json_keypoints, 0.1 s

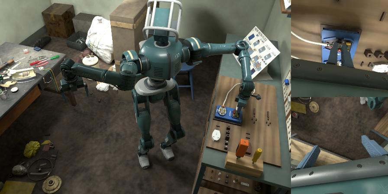R 164 -571 345, 0 0 -100, 0 100 0, 110. L 399 412 94, 1 0 -100, 70 -72 1, 11. Base. Camera 1193 -546 1253, -68 25 -69, 35 94 0
{"right": {"points": [163.7, -571.1, 465.1, 163.7, -636.1, 345.1, 163.7, -506.1, 345.1]}, "left": {"points": [397.5, 412.3, 214.3, 409.9, 401.2, 94.5, 388.5, 423.1, 94.1]}, "base": [0.0, 0.0, 0.000]}

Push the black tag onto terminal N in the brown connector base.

{"left": {"points": [399.1, 413.9, 212.6, 411.6, 403.1, 92.7, 390.2, 425.0, 92.4]}, "base": [-0.1, 0.1, 0.000]}
